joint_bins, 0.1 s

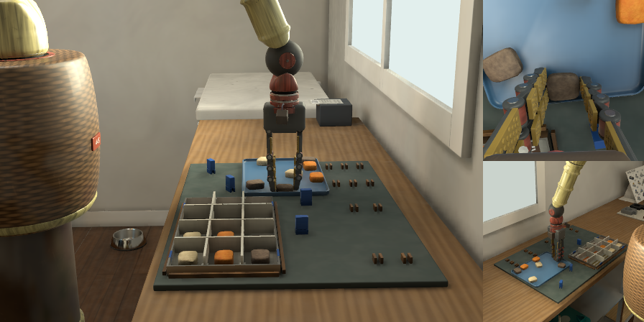R joints -8 42 40 74 -1 23 -79, 610 78 43, 0 -1 -100, 100 -4 0, 39. Torso joints 423. Camera 583 -1283 487, -5 96 -28, 100 5 -2

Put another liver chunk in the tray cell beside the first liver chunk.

129 123 128 131 128 130 134 71 128
